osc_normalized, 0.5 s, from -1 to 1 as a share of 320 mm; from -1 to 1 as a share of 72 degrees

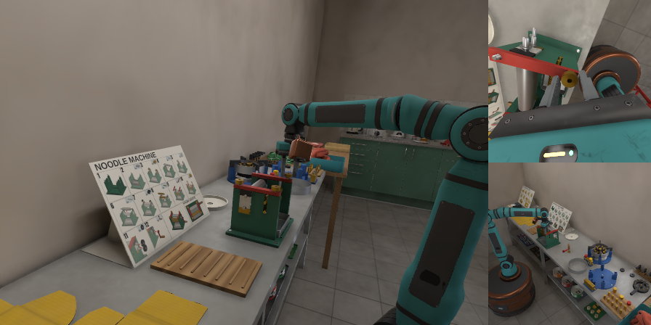R 468 -267 200, 1 1 -100, -90 -44 -1, 37. Base. Camera 333 782 455, 28 -94 -21, -95 -30 8

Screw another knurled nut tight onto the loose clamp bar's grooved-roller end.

[0.001, 0.000, 0.001, -0.005, 0.000, 0.045, 0.65, 0.000, 0.000, 0.000]
